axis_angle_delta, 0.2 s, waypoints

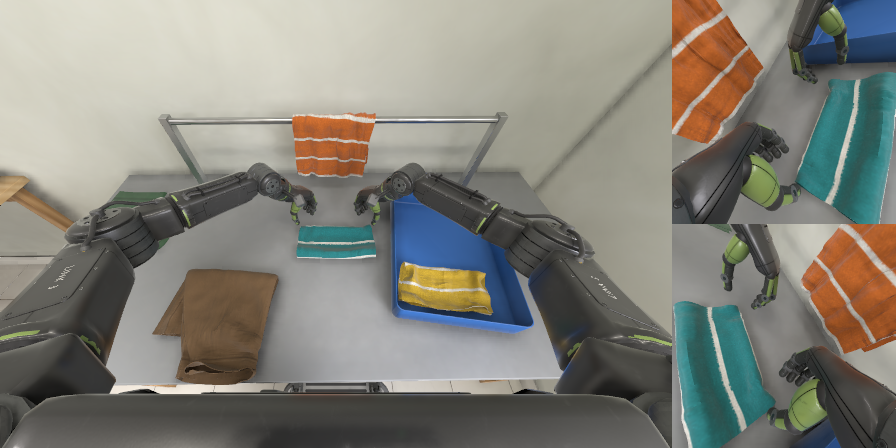R 580 -101 73, -11 -1 -99, 77 63 -9, 47, tips 15 16 125, 21 78 126, 4 78 126, -13 78 121, -27 80 109. L 581 105 72, -10 2 -99, -78 62 9, 47, tips 15 -16 125, 21 -78 125, 4 -78 125, -13 -78 122, -28 -80 110. Base. Head 0 52. Camera 100 0 652, 61 0 -79, 0 -100 0

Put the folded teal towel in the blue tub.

right position: -0.9 -0.4 0.1; rotation: 0.12 -0.17 0.98 8.7; gripper: 4.7; thumb: 0.0 0.0 0.0; index: 0.0 0.0 0.0; middle: 0.0 0.0 0.0; ring: 0.0 0.0 0.0; little: 0.0 0.0 0.0
left position: -1.0 0.3 0.1; rotation: -0.12 -0.17 -0.98 8.7; gripper: 4.7; thumb: 0.0 0.0 0.0; index: 0.0 0.0 0.0; middle: 0.0 0.0 0.0; ring: 0.0 0.0 0.0; little: 0.0 0.0 0.0
